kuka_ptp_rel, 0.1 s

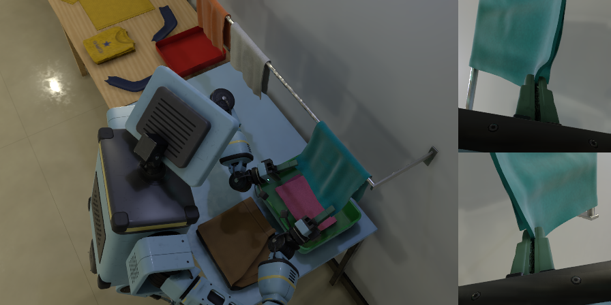R joints 84 50 -88 112 -59 -59 31, 598 -186 374, 87 23 43, -42 -11 90, 3. L joints 100 19 -109 112 -40 -95 6, 545 16 372, 91 -13 40, 42 13 -90, 3. Torso joints 466. Base. Camera 103 -732 1730, 14 53 -84, 96 -27 -1

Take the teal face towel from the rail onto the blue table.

R: PTP_REL {A1 1.59, A2 1.70, A3 0.19, A4 3.12, A5 6.54, A6 1.06, A7 -4.23}
R: GRIP(0.9)
L: PTP_REL {A1 0.07, A2 0.23, A3 2.35, A4 2.43, A5 4.03, A6 -0.47, A7 -1.35}
L: GRIP(0.0)
